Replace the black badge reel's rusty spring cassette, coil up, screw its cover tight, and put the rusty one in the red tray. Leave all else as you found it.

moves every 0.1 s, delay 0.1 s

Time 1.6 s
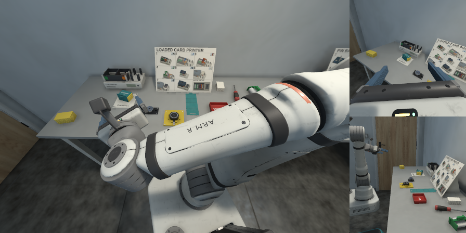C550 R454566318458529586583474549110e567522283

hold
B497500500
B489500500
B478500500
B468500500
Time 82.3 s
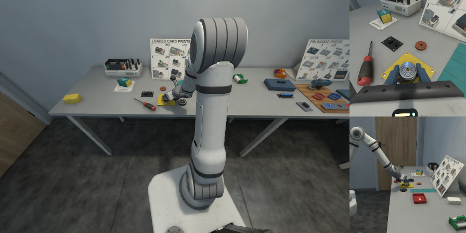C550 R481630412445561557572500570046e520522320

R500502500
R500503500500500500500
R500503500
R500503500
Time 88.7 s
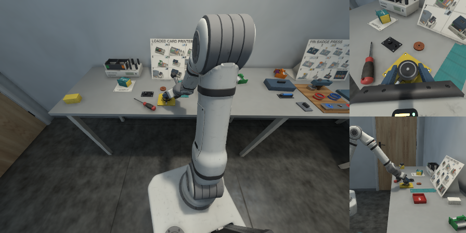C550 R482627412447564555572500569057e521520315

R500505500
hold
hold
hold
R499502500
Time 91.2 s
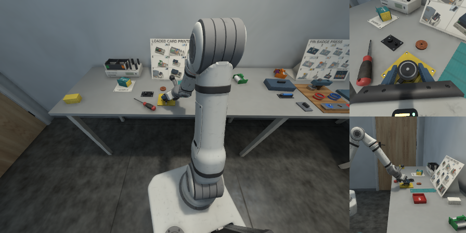C550 R480631412446564555571500570057e520522320

R502500499
R503500500
hold
R501501501
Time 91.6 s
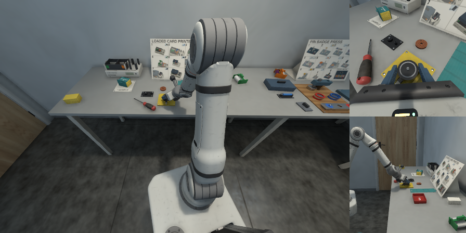C550 R481631412446563555571500570057e520522320

R499501501
R499502501
R499503500
hold
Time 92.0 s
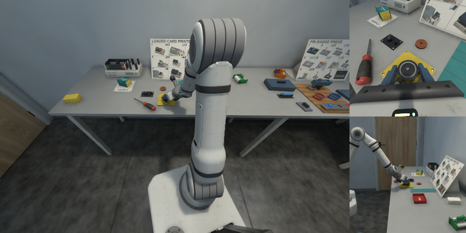C550 R481632412446563555572500570057e520522320

hold
hold
R500501500500500500511
hold
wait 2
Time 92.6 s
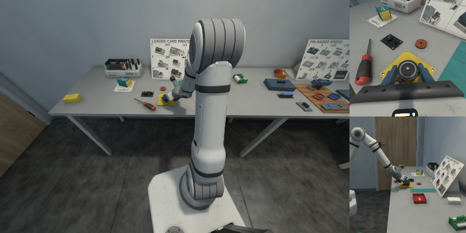C550 R481632412446563555572500570058e520522321

hold
hold
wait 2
R500489500500500500482
R499479498
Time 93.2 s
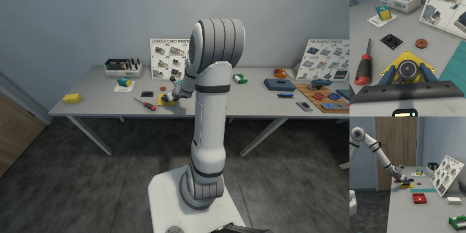C550 R481633412446563555572500570068e520522321

R490474485501497501500
R479477471501493501500
R468487457502488502500
R463498450502486503500
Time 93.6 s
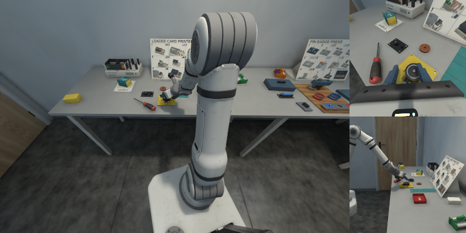C550 R477624406443562553568500573050e520518311

R465507454502488503500
R473511463501492502500
R485509479500495501500
hold
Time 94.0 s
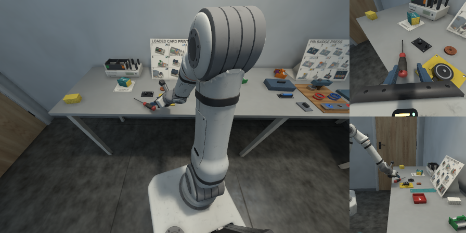C550 R464625388433559545556500583050e518516305

hold
R500500500
hold
hold
hold
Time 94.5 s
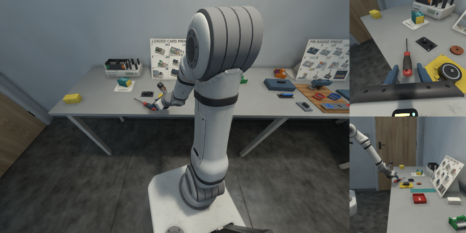C550 R462626386432559544554500584050e517516305

R492508504500501500497
R484516507500502500497
R482523508
R487522506
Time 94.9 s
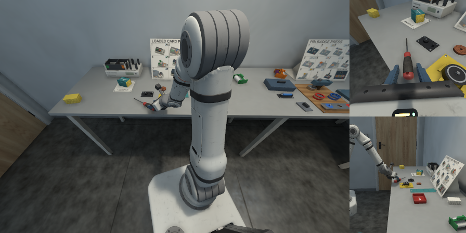C550 R458630388433559545556500583047e515518309

R494518504
R498512502
R500505500
hold
